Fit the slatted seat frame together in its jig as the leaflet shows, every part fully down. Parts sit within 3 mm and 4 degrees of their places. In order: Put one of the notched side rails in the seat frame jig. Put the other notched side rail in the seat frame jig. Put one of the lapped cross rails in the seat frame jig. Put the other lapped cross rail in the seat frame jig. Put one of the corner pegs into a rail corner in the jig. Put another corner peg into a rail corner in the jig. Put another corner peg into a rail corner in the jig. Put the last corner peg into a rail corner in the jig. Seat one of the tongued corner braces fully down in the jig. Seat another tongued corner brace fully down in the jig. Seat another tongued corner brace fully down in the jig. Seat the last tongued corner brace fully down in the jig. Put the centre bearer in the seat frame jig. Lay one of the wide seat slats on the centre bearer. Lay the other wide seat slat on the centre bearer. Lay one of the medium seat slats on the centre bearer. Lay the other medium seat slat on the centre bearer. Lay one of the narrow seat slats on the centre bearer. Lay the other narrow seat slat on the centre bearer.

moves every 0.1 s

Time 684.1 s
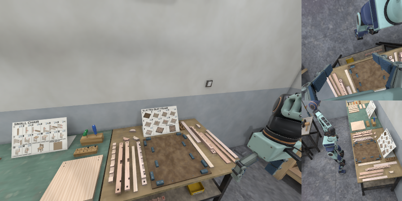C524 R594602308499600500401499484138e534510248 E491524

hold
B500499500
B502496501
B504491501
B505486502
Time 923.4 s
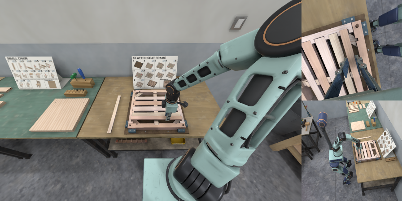C549 R528652344500600502503502400025e561513297 E500549

R498506496515500502500
R498504497
R503504500
R504503500
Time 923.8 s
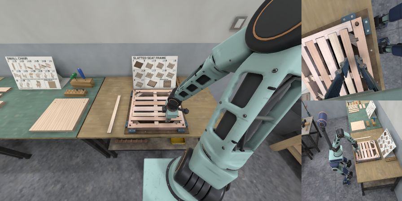C549 R528655343498598519502519402025e553509294 E500549

R503502500500500499500
R501502499500500498500
R501502498
R501501497499500499500
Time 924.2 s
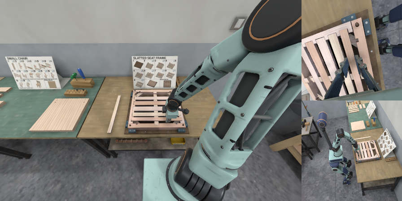C549 R529655343499598519502519402025e552509294 E500549

R501502499494500498500
R501503501488501499500
R500504502486500500500
R500505502489500501500
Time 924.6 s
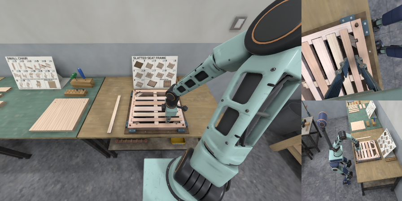C549 R529657343501600505503505400025e560515301 E500549

R500505502494500501500
R500504501
hold
hold
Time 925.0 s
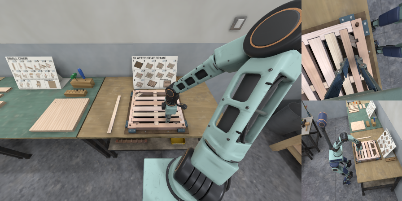C549 R529658344500600500502500400025e563518304 E500549

R500502500500500499510
R500502500500500499505
hold
hold
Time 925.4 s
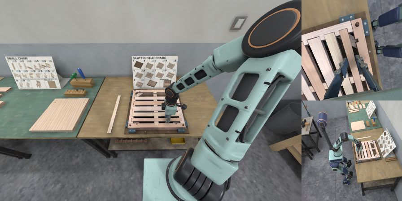C549 R529658344501600500502499400030e563518304 E500549

hold
hold
R499490500e503496492
R496479500500502500505
R482475501500508500500
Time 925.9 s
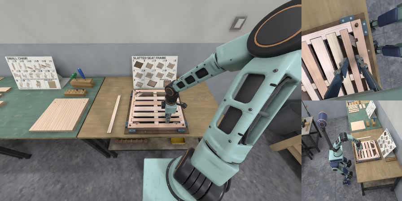C549 R528654344501600500501500400030e563516301 E500549

R466479502500514500500
R457488503500518500500
R456495502500519501500
R456500502500520501500
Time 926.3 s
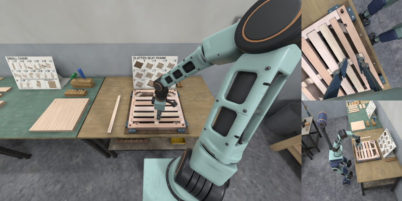C549 R512648344501600500477500403035e552513302 E500549

R455500503500520501500
R455500503500519501500
R456500502500519501500e476506515
R456500502500519500500e475507514
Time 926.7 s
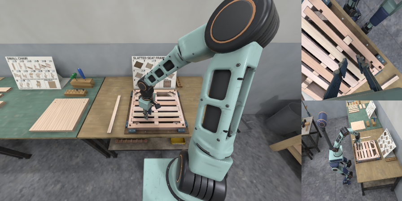C549 R492648345501600500449500414035e541515308 E500549

R456500502500519500500e474507512
R456500502501520501500
R456500502501520501500
R456500502500519501500
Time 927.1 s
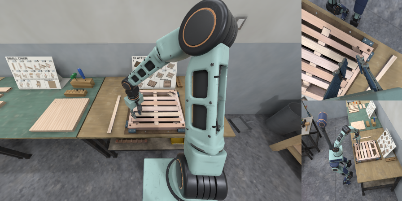C549 R473648346501600500426501432035e528518313 E500549

R456500503500519501500
R456500503500519501500
R456500502501519500500
R456500502501519500500
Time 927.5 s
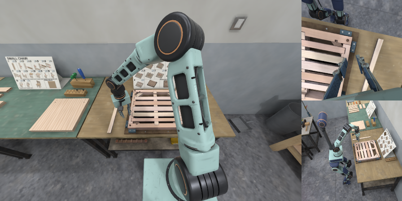C549 R454648347501600500410501456035e515523315 E500549

R456500502500520501500e472514505
R457502503500520501500e473516505
R457505503501519501500e470518504
R461516501501516501500
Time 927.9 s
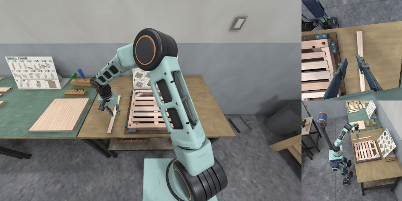C549 R435649347501600499401501485035e501531317 E500549

R469525501501513501500
R482526502500508501500
R493520501500503501500
R499510500501501501500
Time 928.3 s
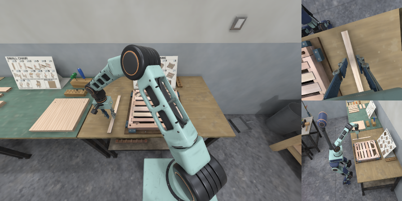C549 R426659348500600499400500498035e492539320 E500549

hold
hold
hold
hold
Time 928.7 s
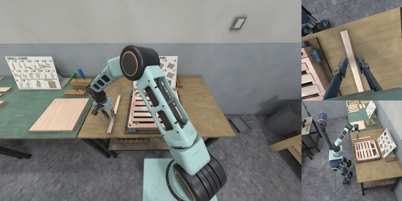C549 R426660348500600500400500498035e492539319 E500549

hold
R501505500
R502510500
R502514500
R501515500
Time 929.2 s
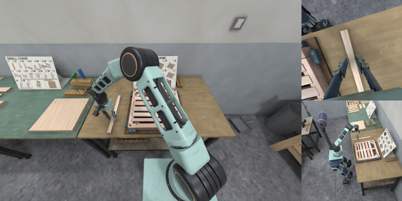C549 R427663348500600500400500498035e491540320 E500549

R500512500
R500507500500500500500
hold
hold
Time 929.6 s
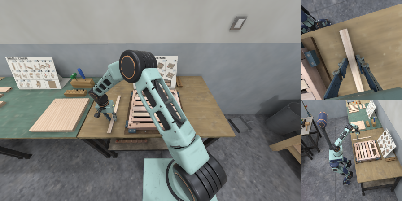C549 R427667347500600500400500498035e490542321 E500549

R500500500500500500481
hold
hold
hold
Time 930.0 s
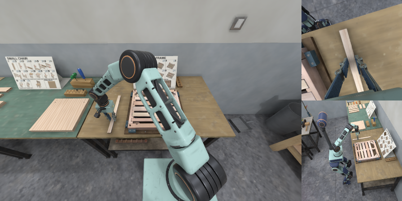C549 R427667347500600500400500498025e490542321 E500549

hold
hold
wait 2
R500489500
R501477501500501500500
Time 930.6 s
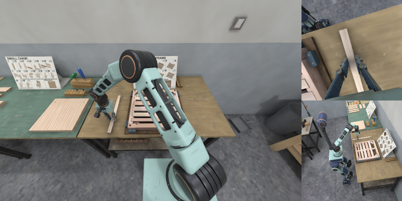C549 R427665347500600500400500498025e491541320 E500549

R506463506500504500500
R512456512500508500500
R519465518500514500500
R525481523500518500500
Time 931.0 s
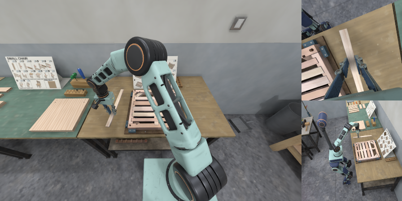C549 R430650351499600500400499507025e497533317 E500549

R527494526499519500500
R527498526500519500500e514499507
R527500526501519499500
R527500525501519499500
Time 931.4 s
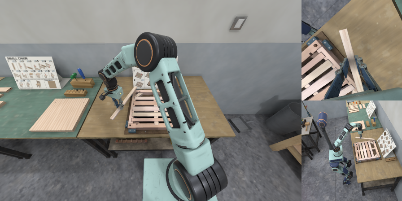C549 R443648363500600500408500539025e503532319 E500549

R527500526500519500500
R528500526500519500500
R528500525501519500500
R527500525501520500500
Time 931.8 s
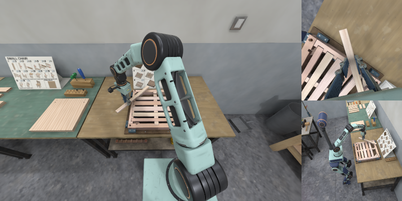C549 R455648375500600500423500564025e508532322 E500549

R527499526501520500500
R528500526500519499500
R528500526500519500500
R528500525501519500500
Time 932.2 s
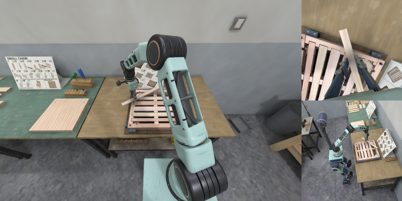C549 R467648386500600500445500584025e511534325 E500549

R527500525501519500500
R527500525501519499500
R528500526500519499500
R528500525500519500500
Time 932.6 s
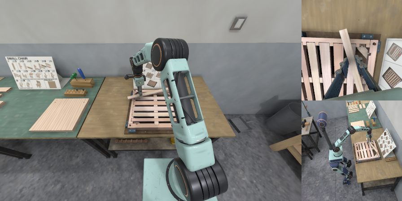C549 R478648397500600500471500596025e514537328 E500549

R526502524501519500500
R524505522501517500500
R516508516500511500500
R510510509500506500500
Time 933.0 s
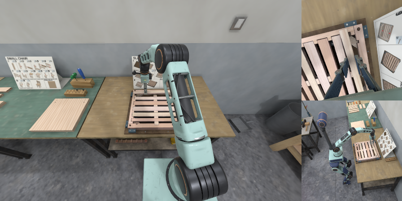C549 R487649406500600500494500600025e516542333 E500549

R504506503501503499500
hold
hold
hold
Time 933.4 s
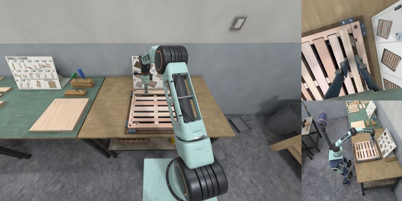C549 R489651408500600501498499600025e516543333 E500549

R501504501491500499500
R502507501482500498500
R502509501483500499500
R501508499491500499500
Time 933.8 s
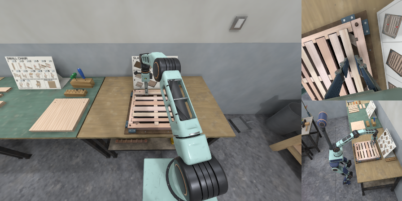C549 R489653408502599485498516599025e515559340 E500549

R499505499
R496503500
R496501500500500500500
R498502499500500501500
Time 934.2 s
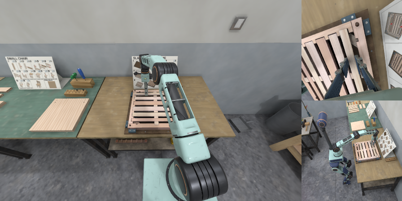C549 R489655408503598480498520598025e514562342 E500549

R499503500500500502500
R499502502
R499502503503500500500
R499503502509500500500e507472490
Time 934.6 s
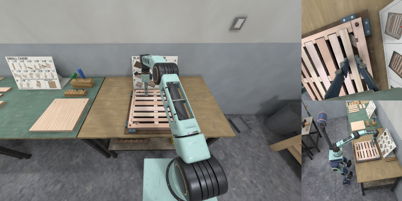C549 R489656408501598480497520598025e515562342 E500549

R500502499513500500500
R500503498513500501500
R500504497509500500500
R500504498
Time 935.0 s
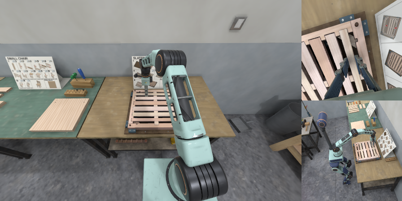C549 R489657407501600499498501600025e517547336 E500549

R500503499
hold
R500502499500500501500
hold
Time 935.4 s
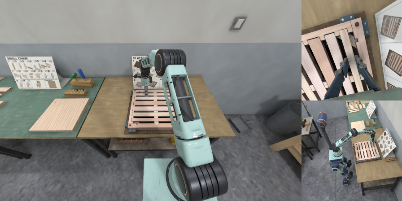C549 R489658407501600500498500600025e516547335 E500549

hold
R500502500499500501510
R500502500499500501505
R501501500
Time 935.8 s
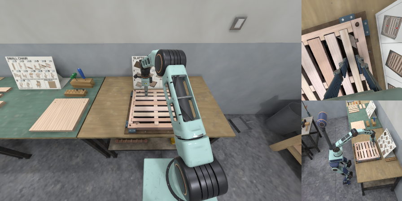C549 R489658407501600499498501600035e517547336 E500549

hold
hold
hold
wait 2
R500490500
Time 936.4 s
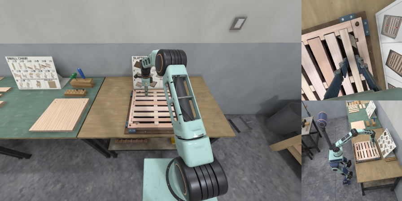C549 R489658407500600499498501600030e517547336 E500549

R500477500
R500463499
R500456496500500500540
R499453490500500500540
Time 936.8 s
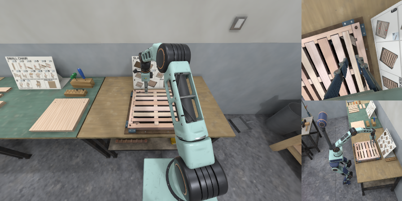C549 R489644406500600499498501600033e518540331 E500549

R500455483500500500540
R500460473500500500540
R500467465500500500533
R500472461
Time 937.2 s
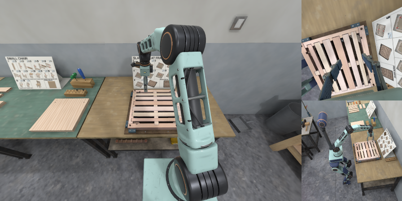C549 R489627396500600500498500600085e520525319 E500549

R500476462
R500482470
R500489481
R500496491
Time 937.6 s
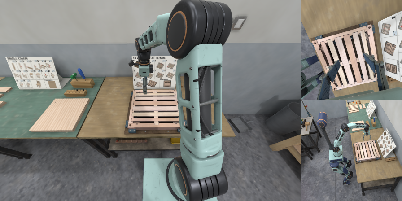C549 R489618383500600501498499600090e522516308 E500549

hold
R500500500
hold
hold
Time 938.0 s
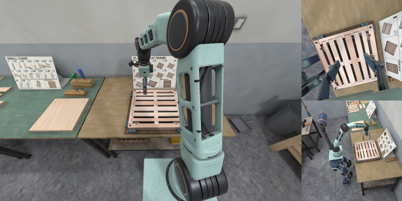C549 R489618382500600500498500600090e522516307 E500549

hold
hold
hold
hold
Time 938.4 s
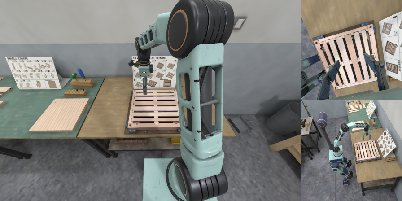C549 R489618382500600500498500600090e522516308 E500549

hold
hold
hold
hold
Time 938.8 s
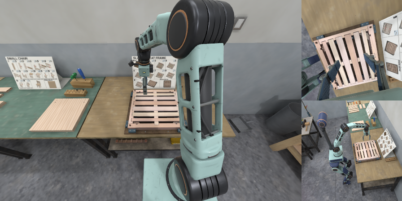C549 R489618382500600500498500600090e522516308 E500549

done
